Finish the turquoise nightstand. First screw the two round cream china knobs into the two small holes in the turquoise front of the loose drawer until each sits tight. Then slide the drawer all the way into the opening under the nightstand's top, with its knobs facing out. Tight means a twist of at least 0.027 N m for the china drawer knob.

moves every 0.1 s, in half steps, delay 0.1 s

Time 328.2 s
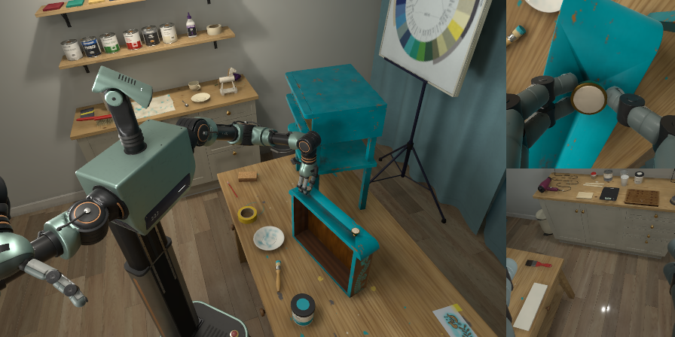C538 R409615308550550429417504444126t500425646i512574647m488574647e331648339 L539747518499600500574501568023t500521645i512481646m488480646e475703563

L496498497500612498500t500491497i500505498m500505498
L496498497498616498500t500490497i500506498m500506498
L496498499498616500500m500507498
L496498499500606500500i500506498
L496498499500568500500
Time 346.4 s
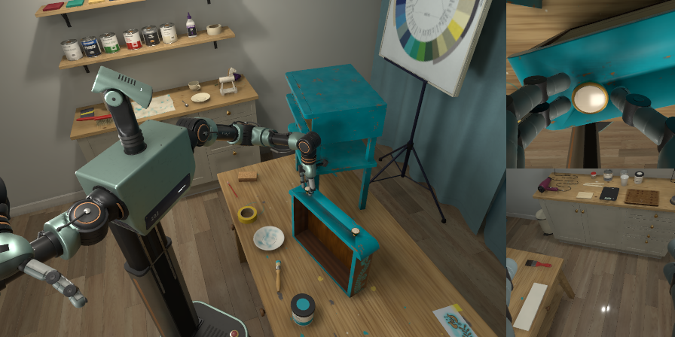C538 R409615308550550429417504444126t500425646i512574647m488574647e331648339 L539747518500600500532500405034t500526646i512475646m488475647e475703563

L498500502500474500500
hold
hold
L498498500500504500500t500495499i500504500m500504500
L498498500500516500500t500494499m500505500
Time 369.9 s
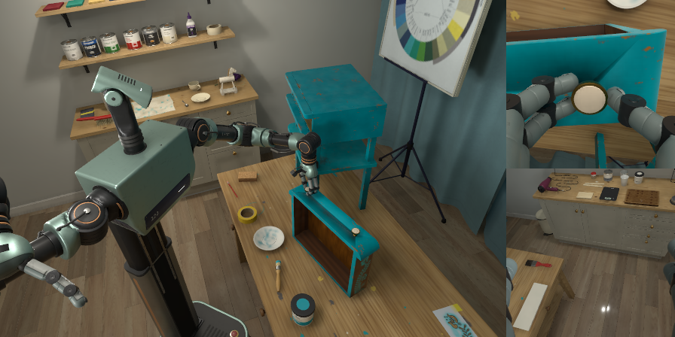C538 R409615308550550429417504444126t500425646i512574647m488574647e331648339 L539748518499600500469500595023t500521645i512481646m488481646e475704563

L498498500498614498500
L498498500500614498500
L498498500500616500500
L498496500500614500500
L498498500500612500500
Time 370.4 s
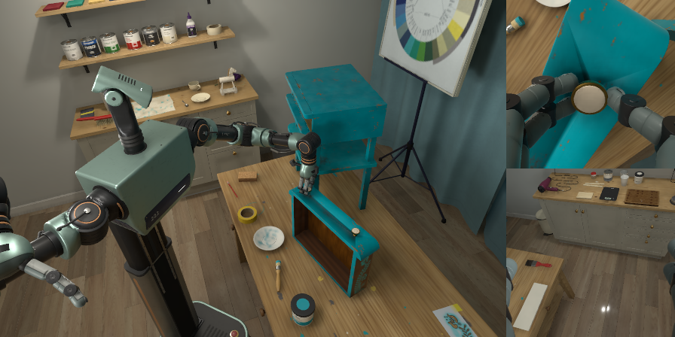C538 R409615308550550429417504444126t500425646i512574647m488574647e331648339 L539748518500600500566500575023t500521644i512481646m488481646e475704563

L496498499498612500500
L496496499498614500500
L496498501500614498500
L496498501500608498500
L496496501500570500500
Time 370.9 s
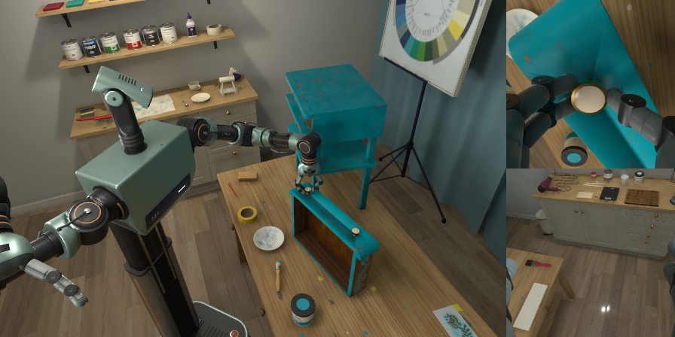C538 R409615308550550429417504444126t500425646i512574647m488574647e331648339 L539748518500600500599500483023t500521644i512481646m488481646e475704563

hold
hold
L498498502
hold
hold
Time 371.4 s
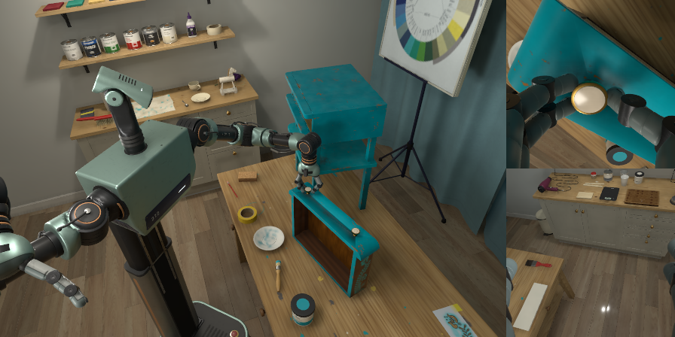C538 R409615308550550429417504444126t500425646i512574647m488574647e331648339 L539748518499600500589500454023t500521644i512481646m488481646e475704563

L496496501500496500500t500493498i500504498m500505498
L496498501500494500500t500498500i500501500m500502500
L498498502500488500500t500501500i500499500m500499500
L498498502500476500500t500502500i500498500m500498500
L498498502500444500500t500503500i500496500m500496500
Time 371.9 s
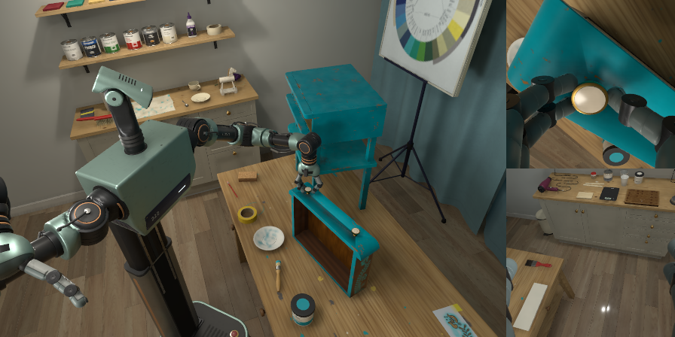C538 R409615308550550429417504444126t500425646i512574647m488574647e331648339 L539748518499600500591501458025t500522645i512481646m488480646e475704563

L498498502500410500500i500497500m500497500
L498498502500390500500
L498498502500388500500i500498500m500498500
L498498502500386500500i500498500m500498500
L498498500500388500500t500501500
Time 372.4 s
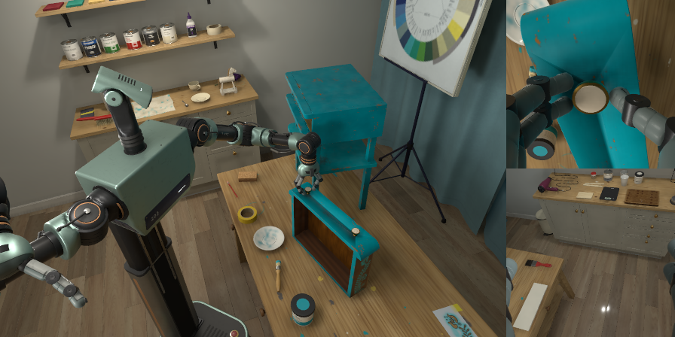C538 R409615308550550429417504444126t500425646i512574647m488574647e331648339 L539748518500600500594500533031t500525645i512477646m488477646e475703563

L498498500500388500500i500498500
L498498500500386502500m500499500
L498498502500388502500
L498500502500388500500
L498498502502388500500
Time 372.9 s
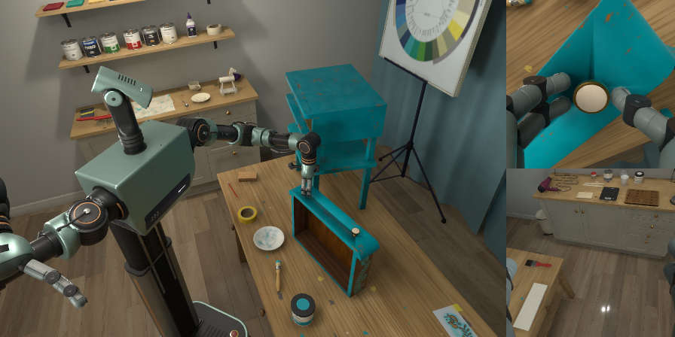C538 R409615308550550429417504444126t500425646i512574647m488574647e331648339 L539748518499600499521501598034t500526645i512475646m488475646e475704563

L498498502500386500500
L498498502500386500500
L498498502500386500500
L498498502500388500500
L500498502500390500500
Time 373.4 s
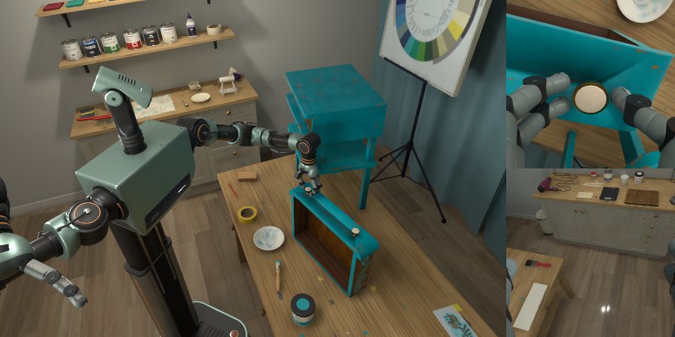C538 R409615308550550429417504444126t500425646i512574647m488574647e331648339 L539748518500600500427500568034t500526645i512474646m488475646e475703563

L498498502500390502500
L498500502500390502500
L498498502500386500500
L498498502500386500500
L498498502500390500500
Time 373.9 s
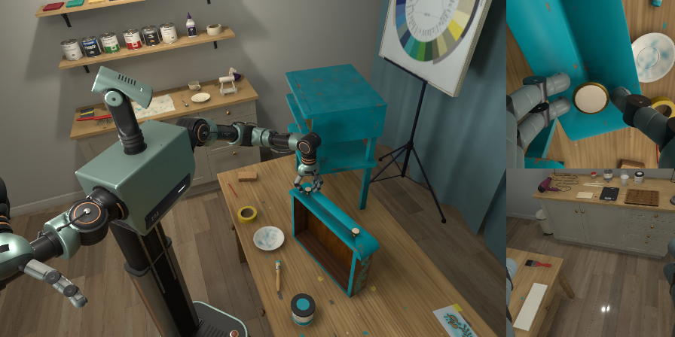C538 R409615308550550429417504444126t500425646i512574647m488574647e331648339 L539748518499600500404499473034t500526645i512474646m488475646e475703563

L498500502500388500500
L498498500500386500500
L498498500500386500500
L498498502500388500500
L498498502500388502500
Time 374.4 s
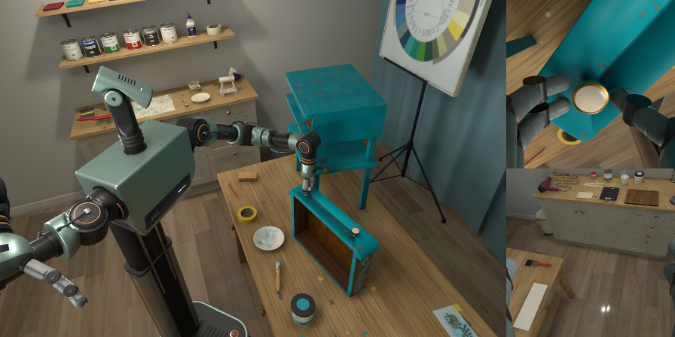C538 R409615308550550429417504444126t500425646i512574647m488574647e331648339 L539748518500600499472499404034t500526645i512474646m488475646e475703563

L498498502500388502500
L498498502502394500500
L498500502502432500500
hold
hold
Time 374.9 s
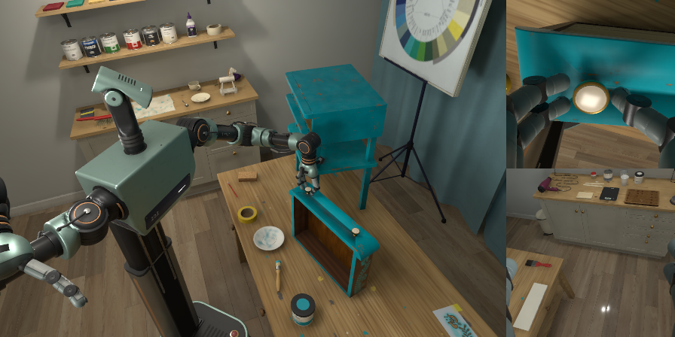C538 R409615308550550429417504444126t500425646i512574647m488574647e331648339 L539748518500600500557500418034t500526645i512474646m488475646e475704563

hold
L498498502500504500500t500496500i500504500m500504500
L498498502500516500500
L498498502500552500500t500496500m500504500
L498498502498590500500t500501500i500504500m500504500
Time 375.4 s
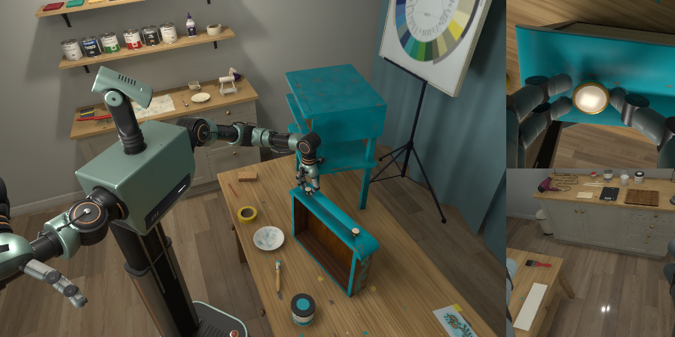C538 R409615308550550429417504444126t500425646i512574647m488574647e331648339 L539748518499600500555500416029t500524645i512477646m488477646e475704563

L498498502498610498500t500498500i500501500m500501500
L498498502500614498500t500495498i500502499m500502499
L498498502500616500500t500489497i500505498m500506498
L498498502500612500500t500489496i500506498m500507498
L500498502498614500500t500490497i500506499
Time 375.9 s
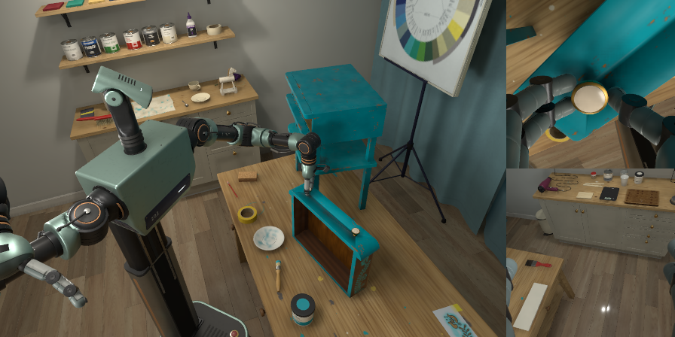C538 R409615308550550429417504444126t500425646i512574647m488574647e331648339 L539748518499600500466500406024t500522645i512480645m488480646e475704563

L500498502498614500500i500506499
L500496502498614498500m500507498
L498498502500614498500
L498498502500612500500
L498498500500614500500
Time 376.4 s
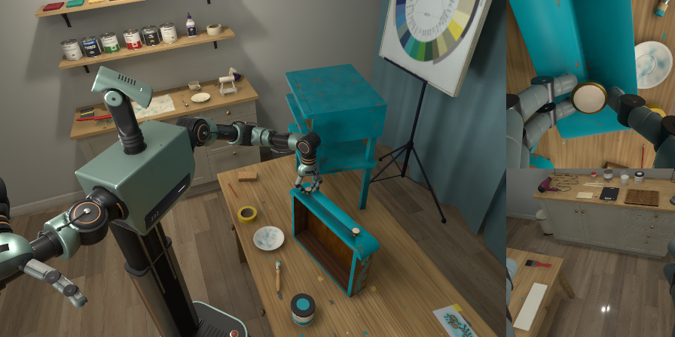C538 R409615308550550429417504444126t500425646i512574647m488574647e331648339 L539748518500600500402500481023t500521645i512481646m488481646e475703563

L500498500498612500500
L500498502498614500500
L500496502500612498500
L498498500500612498500
L498498500500614500500
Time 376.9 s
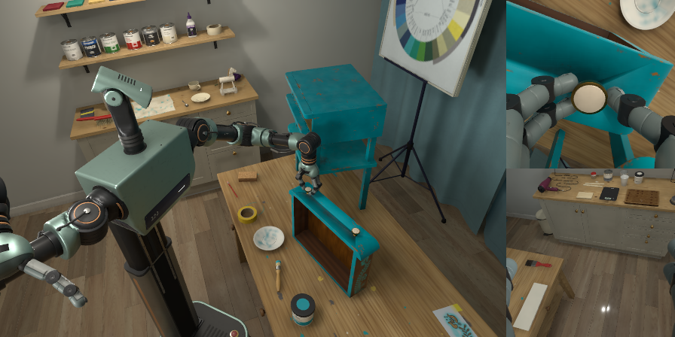C538 R409615308550550429417504444126t500425646i512574647m488574647e331648339 L539748518500600500433500574023t500521645i512481646m488481646e475704563

L498498500498616500500
L498498500498612500500
L498498500500614498500
L498498500500616498500
L498496500500612500500
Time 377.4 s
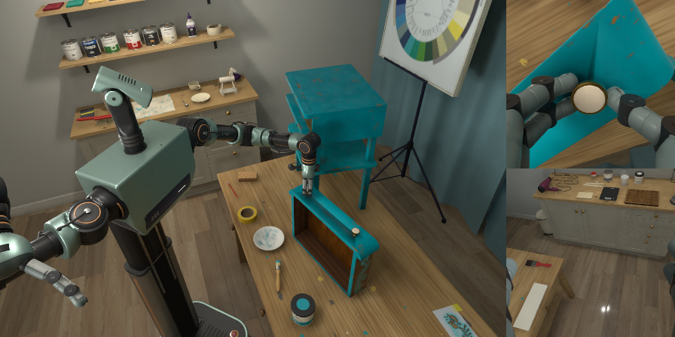C538 R409615308550550429417504444126t500425646i512574647m488574647e331648339 L539748518500600500530500595022t500521645i512481646m488481646e475704563

L498496500500616500500
L496498499500614500500
L496498499498612500500
L496498501498612500500
L496496501500612498500
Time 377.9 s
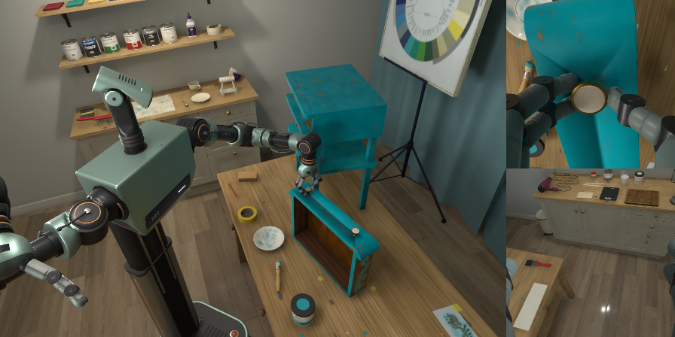C538 R409615308550550429417504444126t500425646i512574647m488574647e331648339 L539748518499600500597501523022t500521645i512481646m488481646e475704563

L496496501500608498500
L496498501500568500500
hold
L498498502500504500500
hold
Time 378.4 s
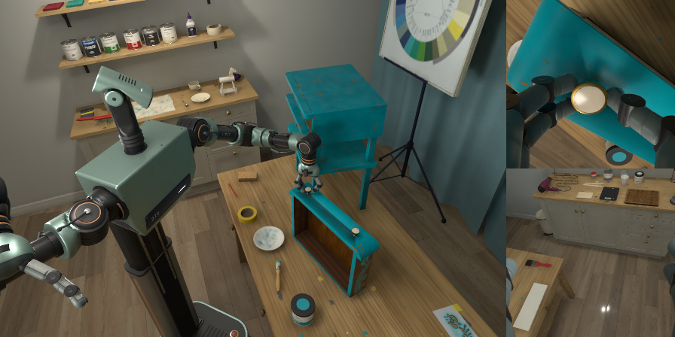C538 R409615308550550429417504444126t500425646i512574647m488574647e331648339 L539748518500600500589500454022t500521645i512481646m488481646e475704563

hold
L498496502500496500500t500493498i500504499m500504499
L498496502500492500500t500498500i500502500m500501500
L496498501500488500500t500501500i500499500m500499500
L496498501500478500500t500502500i500498500m500498500
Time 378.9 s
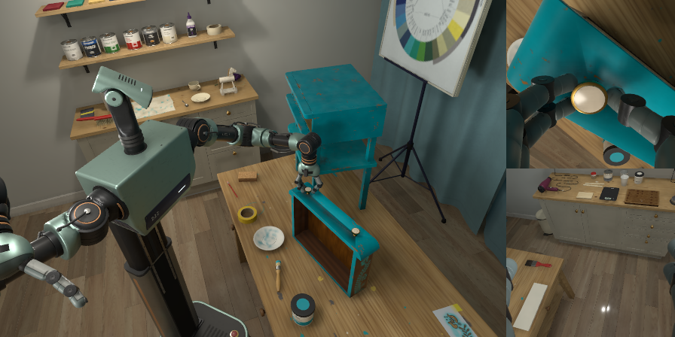C538 R409615308550550429417504444126t500425646i512574647m488574647e331648339 L539748518499600500590500457024t500522645i512481646m488481646e475704563

L498498502500444500500t500503500i500496500m500497500
L498498502500408500500m500497500
L498498502500392500500
L498498502500388500500i500498500m500498500
L498498502500388500500t500501500i500498500m500498500
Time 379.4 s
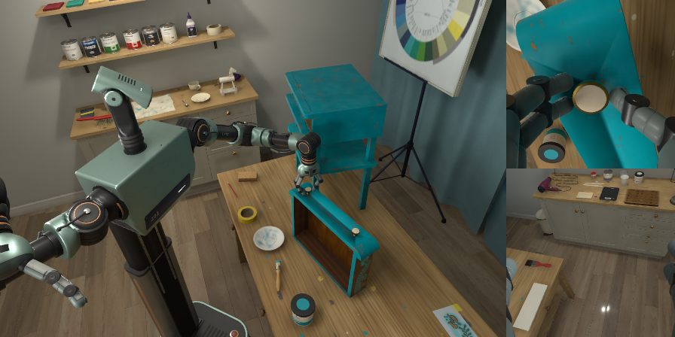C538 R409615308550550429417504444126t500425646i512574647m488574647e331648339 L539748518500600500597500524031t500525645i512477646m488477646e475703563

L498498502500388500500m500498500
L498498502500388502500t500501500
L498500502500386502500m500499500
L498500500500388500500
L498498500500388500500
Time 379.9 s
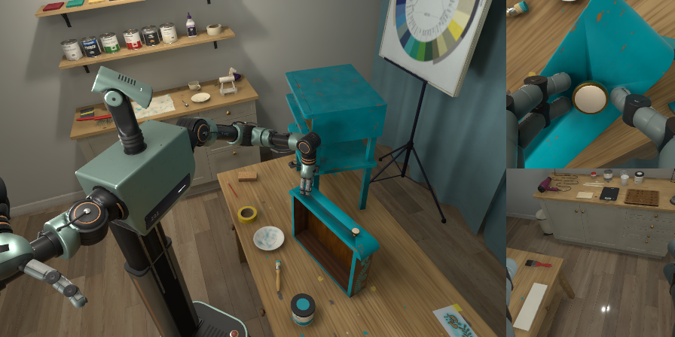C538 R409615308550550429417504444126t500425646i512574647m488574647e331648339 L539748518499600500531501595034t500526645i512475646m488475646e475703563

L498498502500386500500
L500498502500388500500
L500498502500388500500
L498498502500386502500
L498498502500386502500
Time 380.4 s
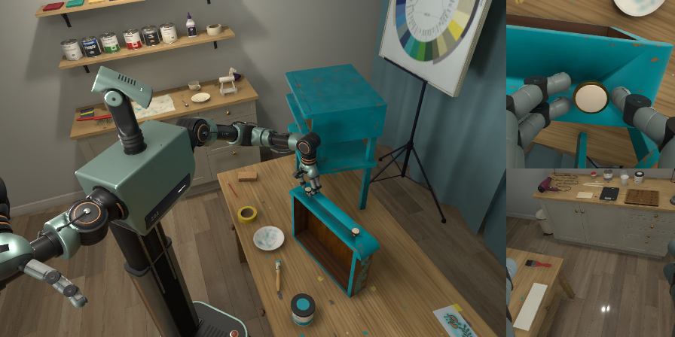C538 R409615308550550429417504444126t500425646i512574647m488574647e331648339 L539748518500600500435500576034t500526645i512475646m488475646e475703563

L498498502500386500500
L498498502502386500500
L498498502500386500500
L498498500500390500500
L498498502500388500500
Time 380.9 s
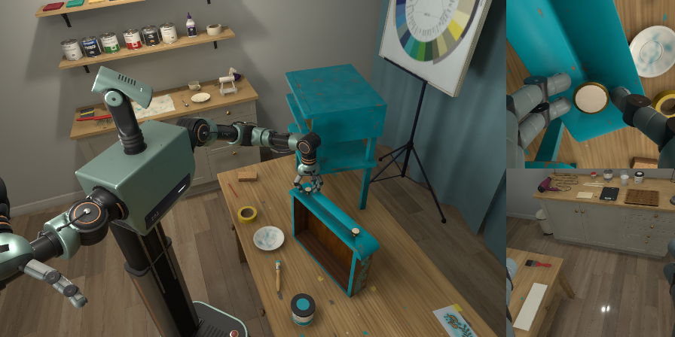C538 R409615308550550429417504444126t500425646i512574647m488574647e331648339 L539748518500600500401500483034t500526645i512475646m488475646e475703563

L498500502500388500500
L498498502500388500500
L498498500500390500500
L498498502500390500500
L498498502500386502500
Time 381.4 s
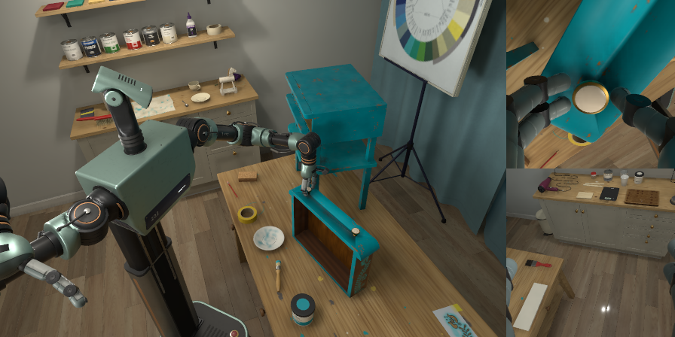C538 R409615308550550429417504444126t500425646i512574647m488574647e331648339 L539748518500600500462500408034t500526645i512475646m488475646e475703563

L498498502500386502500
L498500500500390500500
L498500502502396500500
L498498502500432500500
L498498502500474500500
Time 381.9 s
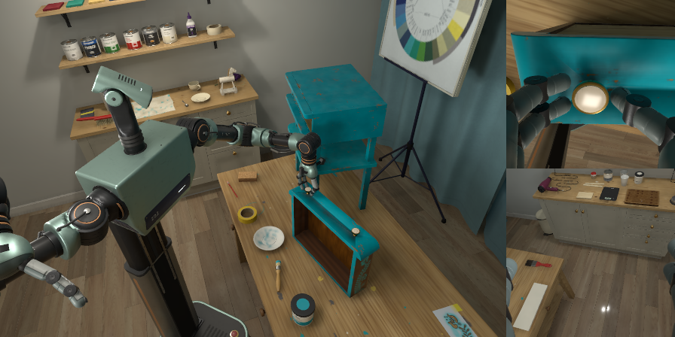C538 R409615308550550429417504444126t500425646i512574647m488574647e331648339 L539748518499600500555500416034t500526645i512475646m488475646e475704563

L498498502
hold
Lt500496500i500504500m500503500
L498498502500504500500t500495500m500504500
L498498502500516500500t500495500i500504500m500504500
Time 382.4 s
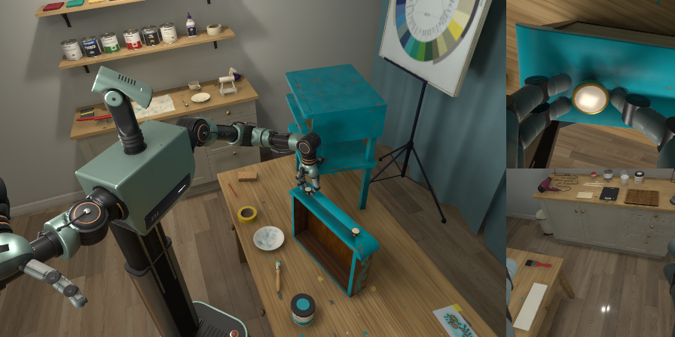C538 R409615308550550429417504444126t500425646i512574647m488574647e331648339 L539748518499600500558500419031t500524645i512477646m488476646e475704563

L498498502500552500500t500499500i500499500m500499500
L498498502500590500500t500497499i500501500m500501500
L498498502498608498500t500493498i500504499m500504499
L498498502498614498500t500489496i500507498m500507498
L497498504500614500500
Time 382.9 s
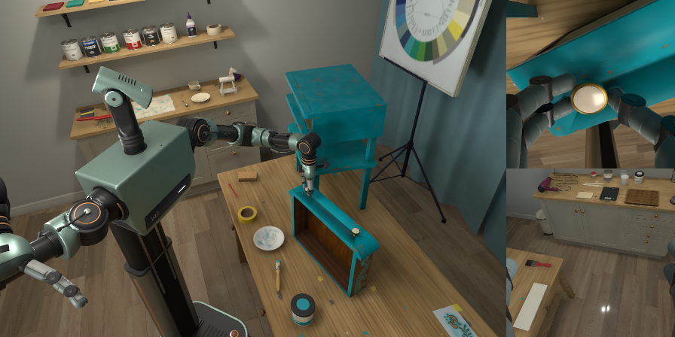C538 R409615308550550429417504444126t500425646i512574647m488574647e331648339 L539748518500600499496499400024t500521645i512480646m488479646e475704563

L497498504500612500500t500489496i500507498m500507498
L499498504500614500500
L499498504500614498500t500490497
L498496502498612500500
L498496502498614500500
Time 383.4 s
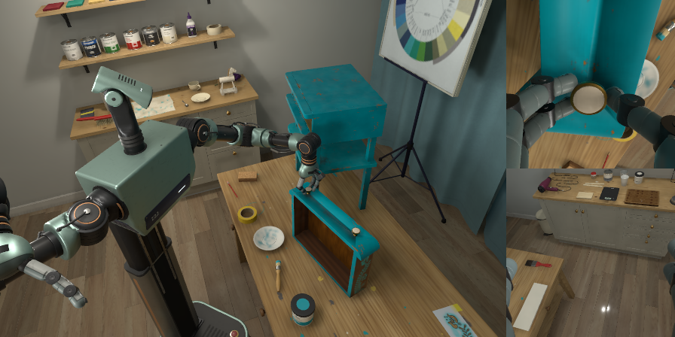C538 R409615308550550429417504444126t500425646i512574647m488574647e331648339 L539748518500600500412500452022t500520645i512481646m488480646e475704563

L500498502498612500500
L498498502500614498500
L498498500500612498500
L498498500500614500500
L500496500498616500500
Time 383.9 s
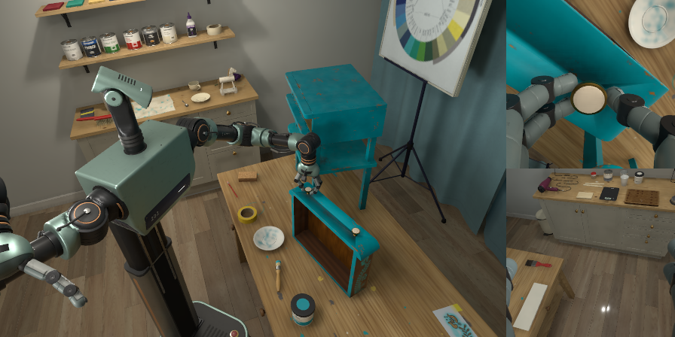C538 R409615308550550429417504444126t500425646i512574647m488574647e331648339 L538748518500600500414500551022t500520645i512481646m488481646e474704563

L500496500498612500500
L500498500500614498500
L498498500500614498500
L498496500498614500500
L498496500498616500500
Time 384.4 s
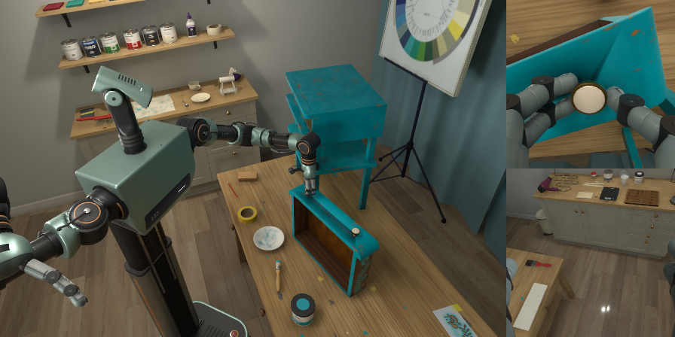C538 R409615308550550429417504444126t500425646i512574647m488574647e331648339 L539748518500600500498500600022t500521645i512481646m488481646e475704563

L498498500500616500500
L498498500500614498500
L498496500498612500500
L496496499500614500500
L496496499500614498500
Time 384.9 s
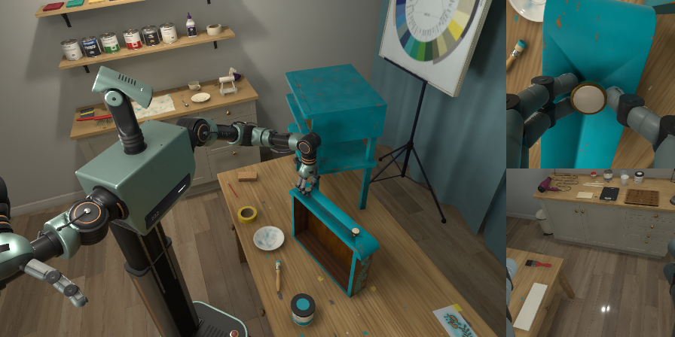C538 R409615308550550429417504444126t500425646i512574647m488574647e331648339 L539748518499600499585501552022t500520645i512481646m488481646e475704563

L496496499500614498500
L496498501500472500500m500504499
hold
hold
hold
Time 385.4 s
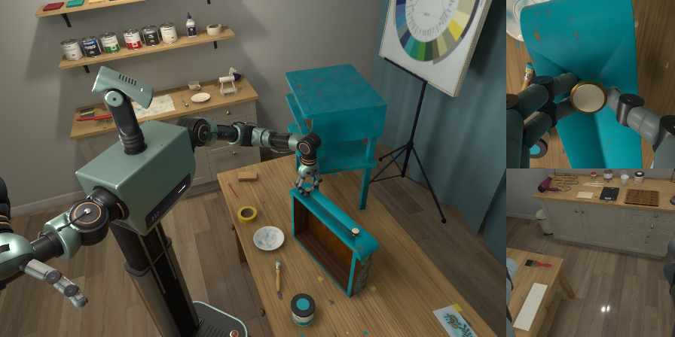C538 R409615308550550429417504444126t500425646i512574647m488574647e331648339 L539749518500600500594500535022t500520645i512480646m488482646e475704563

hold
L498496502500514500500t500491497m500503499
L496496501500526500500i500506498
L496496501500522500500t500492497
Lm500502499
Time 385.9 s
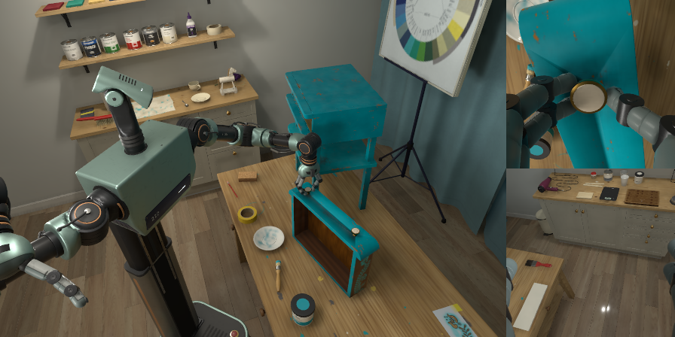C538 R409615308550550429417504444126t500425646i512574647m488574647e331648339 L539749518500600500597500525022t500520645i512480646m488482646e475704563

hold
hold
L495496503500516500500
L495496503500528500500
L495496503500522500500t500491497i500507498m500503500
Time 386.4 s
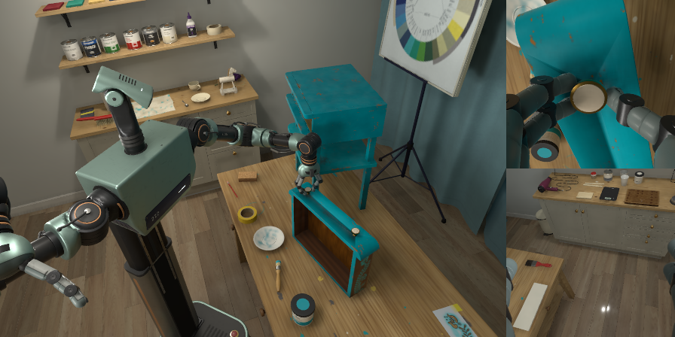C538 R409615308550550429417504444126t500425646i512574647m488574647e331648339 L539749518500600500599501516022t500520645i512480646m488482646e475704563

hold
Lm500503499
hold
L496496501500502500500t500492497i500506498m500502499
L496496501500514500500
L495496503500526500500
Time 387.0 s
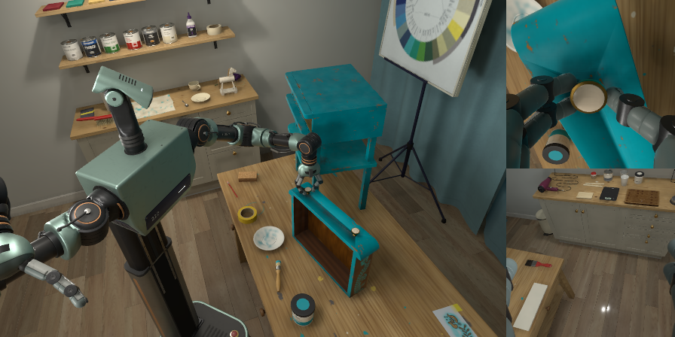C538 R409615308550550429417504444126t500425646i512574647m488574647e331648339 L539749518499600500600501509022t500520645i512480646m488482646e475704563

L495496503500520500500
hold
hold
L496496501500502500500t500493498i500505499
Lt500498500i500502500m500501500
Lt500501500i500499500m500499500
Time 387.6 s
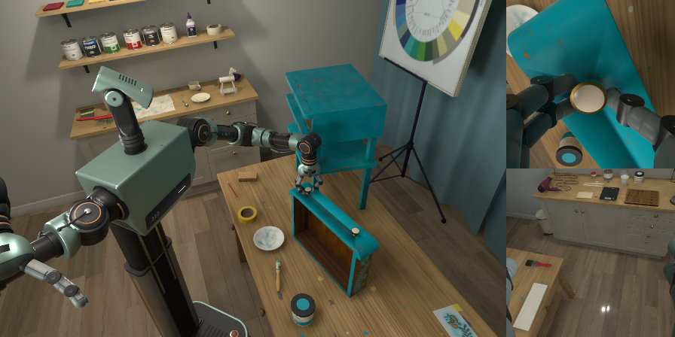C538 R409615308550550429417504444126t500425646i512574647m488574647e331648339 L539749518499600500600501498022t500520645i512480646m488482646e475704563

Lt500502500i500498500m500498500
L498498502t500503500i500496500m500496500
Lt500503500i500495500m500495500
Lt500508499i500492500m500491500
Lt500507500
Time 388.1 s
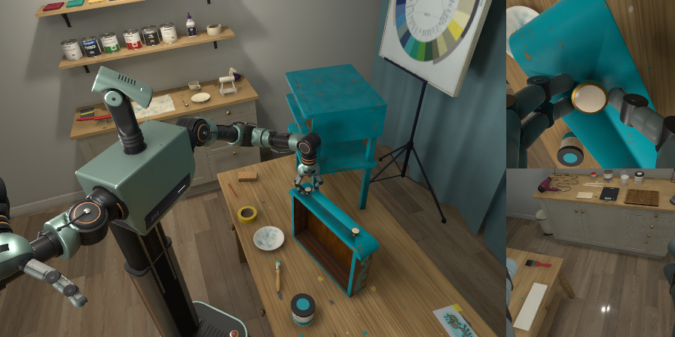C538 R409615308550550429417504444126t500425646i512574647m488574647e331648339 L539748518499600500600501497030t500524646i512476647m488478646e475704563

Lt500505500m500494501
L498498502i500498500
hold
Li500499500
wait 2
Lt500503501i500498501m500498501
Lt500513503i500487503m500487502
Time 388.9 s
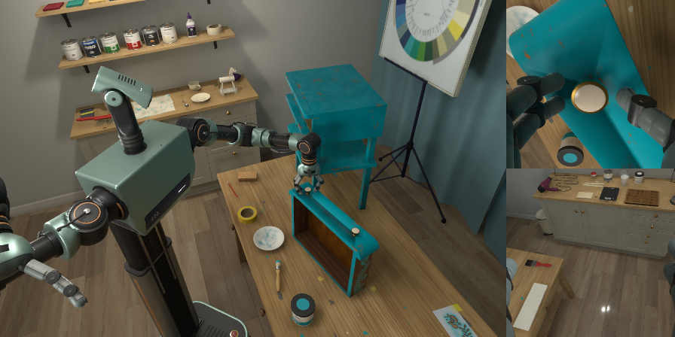C538 R409615308550550429417504444126t500425646i512574647m488574647e331648339 L539748518499600500600501497044t500531646i512470647m488470647e475704563

Lt500525504i500477503m500477503
Lt500535501i500465500m500464500
Lt500529497i500468497m500468497
Lt500518496
Lt500510497
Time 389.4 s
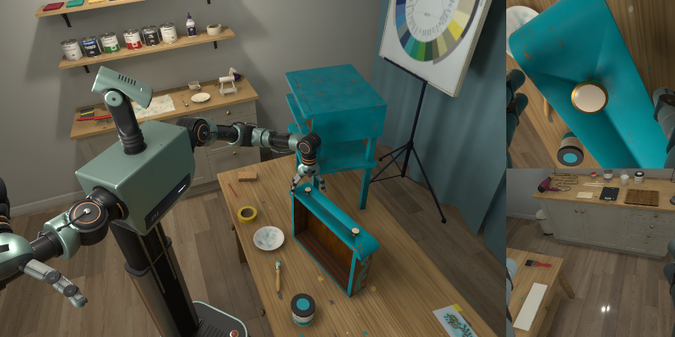C538 R409615308550550429417504444126t500425646i512574647m488574647e331648339 L539748518499600500600501497120t500569648i512431648m488431648e475704563

Lt500506498
Lt500503499
L498490502t500500499
L498476502t500499500
L498464502500494500500
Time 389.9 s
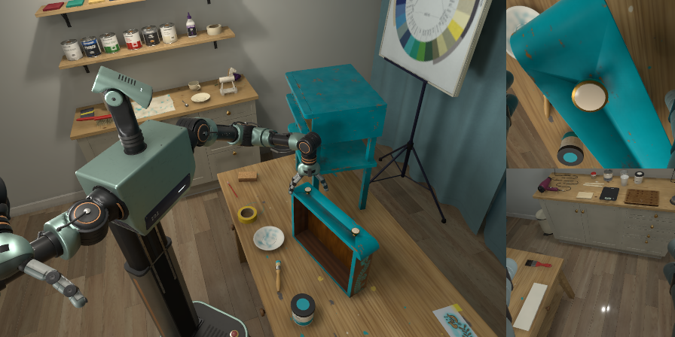C538 R409615308550550429417504444126t500425646i512574647m488574647e331648339 L539747518499600500600501497126t500575645i512426647m488426647e475704563

L498460502500484500500
L498468502500458500500
L498484502500424500500
L498492500500398500500
L498496502502390500500
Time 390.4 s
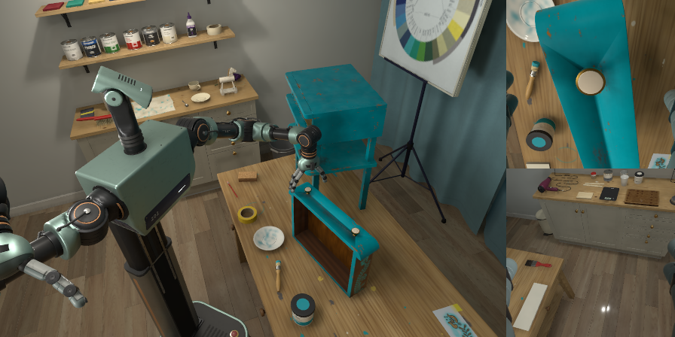C538 R409615308550550429417504444126t500425646i512574647m488574647e331648339 L539740518500600500593501537126t500575645i512426647m488426647e477699565

L498498502502390500500
L500498502500390500500
L500496502500390500500
L498496502500388500500
L498496500500388500500
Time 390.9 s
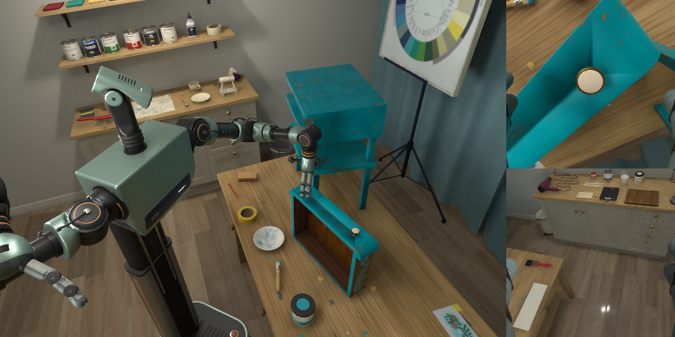C538 R409615308550550429417504444126t500425646i512574647m488574647e331648339 L539740518499600500520500598126t500575645i512426647m488426647e477699564

L498498502500388500500
L498498502500392500500
L498496502500390500500
L498496502500390500500
L498496502500388500500
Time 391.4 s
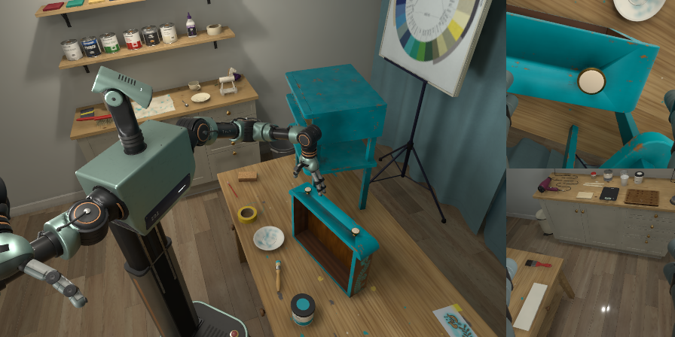C538 R409615308550550429417504444126t500425646i512574647m488574647e331648339 L539739518500600500428500569126t500575645i512426647m488426647e477699564

L498498502500392500500
L498496502500390500500
L498496502500390500500
L498496502500390500500
L502500492496412499500
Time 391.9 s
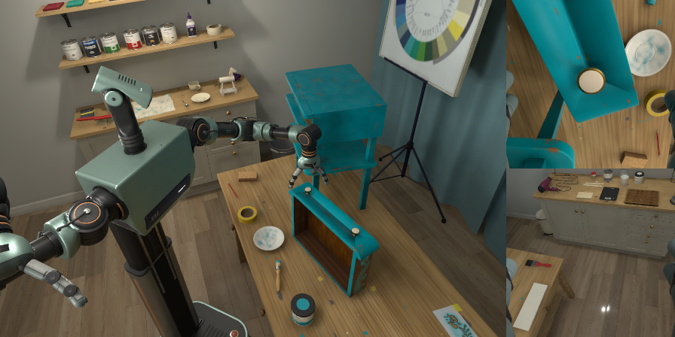C538 R409615308550550429417504444126t500425646i512574647m488574647e331648339 L539739518500600500403500477126t500575645i512426647m488426647e477699565

L510504480487456495500
L519506467478488488500
L524508458473500483500
L526510452469502482500
L528512448467500481500
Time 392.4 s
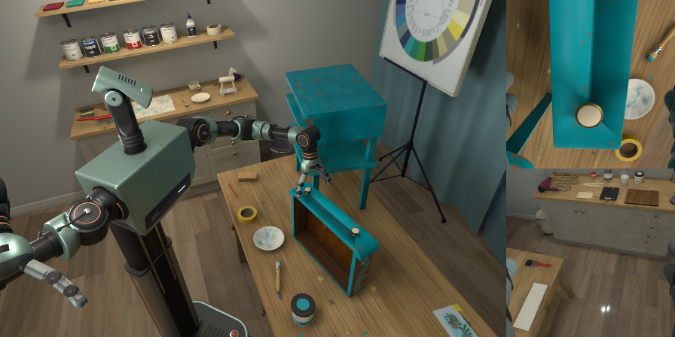C538 R409615308550550429417504444126t500425646i512574647m488574647e331648339 L543741510509598484414500449126t500575645i512426647m488426647e476698566

L528512448467500479500
L530512449467500479500
L528512448465500479500
L528512448467500479500
L525512454471500482500
